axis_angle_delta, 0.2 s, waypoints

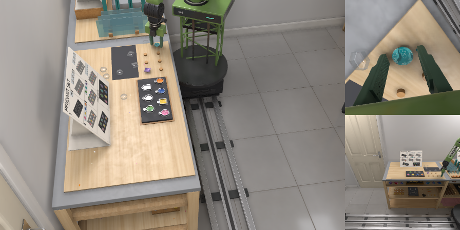R 605 -54 19, 0 0 -100, 1 100 0, 50. Base. Camera 2161 704 1359, -61 -26 -75, -37 93 -3

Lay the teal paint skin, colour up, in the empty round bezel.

gripper: 3.1
